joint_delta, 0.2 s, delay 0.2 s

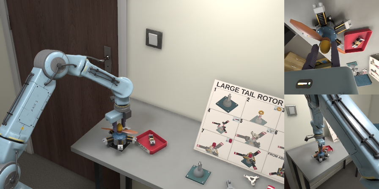R joints -4 43 -27 91 8 60 58, 605 -129 106, 0 0 -100, 96 -28 0, 35. Torso joints 510. Camera -461 -842 1092, 73 42 -54, 51 -86 2

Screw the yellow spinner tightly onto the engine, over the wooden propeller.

R574472640514391461119500
